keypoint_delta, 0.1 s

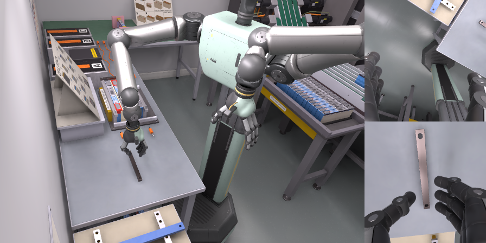R -109 937 922, 5 100 3, 91 -6 40, 28, tips 0 -24 145, 23 22 147, 0 22 147, -23 22 147. L 239 573 700, 0 100 0, -75 0 66, 126, tips 0 76 145, 23 -74 147, 0 -74 147, -23 -74 147. Base. Camera 1039, 8 62 78, 99 -12 0

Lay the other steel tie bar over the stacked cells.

R500538502495500496504500499t500499500i500500500m500500500r500500500 L499500501 B500500500
